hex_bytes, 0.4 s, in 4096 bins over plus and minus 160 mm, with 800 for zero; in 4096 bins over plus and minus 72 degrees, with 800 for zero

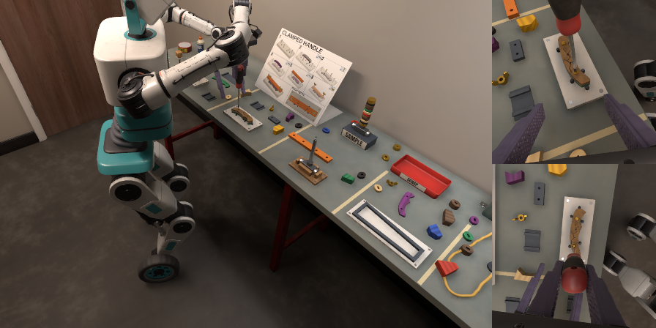R 4 681 1232, 0 100 0, -80 0 -61, 33. L -19 819 1301, 26 82 -52, -89 0 -45, 90. Base. Camera 889, 3 70 72, 100 -5 0

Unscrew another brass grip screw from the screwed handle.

80D7E87FE7FE802D45FFF8008008008008008004B5800800800
